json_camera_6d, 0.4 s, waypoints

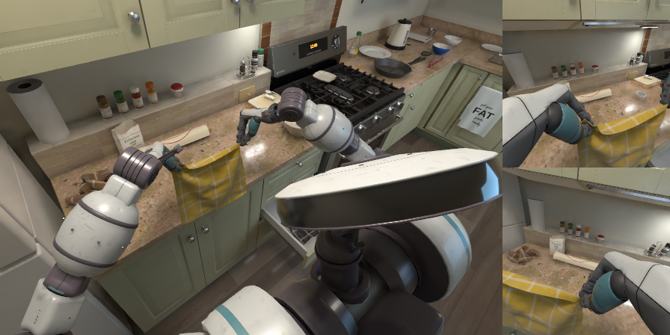R -35 -105 1002, -38 75 53, -57 -65 51, 0, tips 19 49 154, 30 62 155, 6 62 155. L -249 0 880, 31 40 86, 55 66 -51, 0, tips 23 -55 152, 32 -68 156, 6 -58 154. Base. Camera 1796, 4 -71 -71
{"right": {"position": [-0.035, -0.105, 1.002], "rotation": [-0.730, 0.108, -0.675, -0.567, -0.647, 0.509], "gripper": 0.000, "thumb": [0.019, 0.049, 0.154], "index": [0.030, 0.062, 0.155], "middle": [0.006, 0.062, 0.155]}, "left": {"position": [-0.249, 0.000, 0.880], "rotation": [0.772, -0.636, 0.016, 0.554, 0.659, -0.509], "gripper": 0.000, "thumb": [0.023, -0.055, 0.152], "index": [0.032, -0.068, 0.156], "middle": [0.006, -0.058, 0.154]}, "base": [0.000, 0.000, 0.000]}

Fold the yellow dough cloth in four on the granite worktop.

{"right": {"position": [-0.056, -0.119, 1.029], "rotation": [-0.730, 0.108, -0.674, -0.564, -0.651, 0.507], "gripper": 0.000, "thumb": [0.026, 0.086, 0.137], "index": [0.028, 0.038, 0.143], "middle": [0.007, 0.050, 0.148]}, "left": {"position": [-0.271, -0.013, 0.907], "rotation": [0.771, -0.636, 0.017, 0.556, 0.660, -0.505], "gripper": 0.000, "thumb": [0.026, -0.087, 0.136], "index": [0.028, -0.042, 0.144], "middle": [0.007, -0.048, 0.148]}, "base": [0.000, 0.000, 0.000]}
